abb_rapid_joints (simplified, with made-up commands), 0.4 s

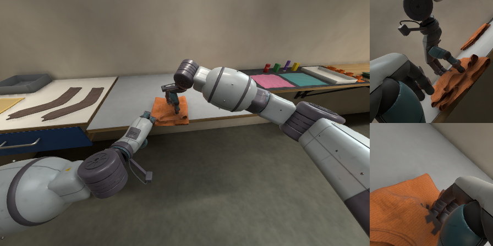R joints 108 34 -69 99 50 -74 43, 848 -30 828, 3 0 -100, 95 32 2, 69, tips 21 13 153, 30 102 154, 6 103 154. L joints 94 57 -79 144 -9 -73 67, 649 94 844, 67 0 -74, -69 37 -62, 70, tips 21 -13 153, 30 -103 154, 6 -103 155. Torso joints 271. Base. Head -8 42. Camera 263 -12 1226, 74 -11 -67, -14 -99 0
T_ROB_R: MoveAbsJ [108.1,33.7,-68.7,99.2,50.1,-74.4,42.7], v10, fine, tool0;
T_ROB_R: g_MoveTo 68.6;
T_ROB_R: Set_thumb [20.8,13.2,153.0];
T_ROB_R: Set_index [29.8,101.6,154.5];
T_ROB_R: Set_middle [5.9,102.8,154.1];
T_ROB_L: MoveAbsJ [93.9,56.6,-79.1,143.6,-9.5,-72.9,67.0], v10, fine, tool0;
T_ROB_L: g_MoveTo 70.1;
T_ROB_L: Set_thumb [20.8,-12.6,153.2];
T_ROB_L: Set_index [30.0,-103.0,154.4];
T_ROB_L: Set_middle [5.6,-103.2,154.7];
Set_torso [270.8];
Set_base [0.0,0.0,0.0];
Set_head [-8.1,42.0];

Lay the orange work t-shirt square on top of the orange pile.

T_ROB_R: MoveAbsJ [107.2,35.0,-68.4,102.5,50.3,-75.1,43.3], v60, fine, tool0;
T_ROB_R: g_MoveTo 66.7;
T_ROB_R: Set_thumb [21.4,12.7,153.1];
T_ROB_R: Set_index [29.8,99.6,154.5];
T_ROB_R: Set_middle [5.8,101.5,154.1];
T_ROB_L: MoveAbsJ [93.9,56.6,-79.1,143.6,-9.5,-73.0,66.9], v10, fine, tool0;
T_ROB_L: g_MoveTo 70.4;
T_ROB_L: Set_thumb [20.9,-12.3,153.2];
T_ROB_L: Set_index [30.0,-103.2,154.4];
T_ROB_L: Set_middle [5.7,-103.3,154.7];
Set_base [-0.2,0.0,0.0];
Set_head [-8.2,42.0];
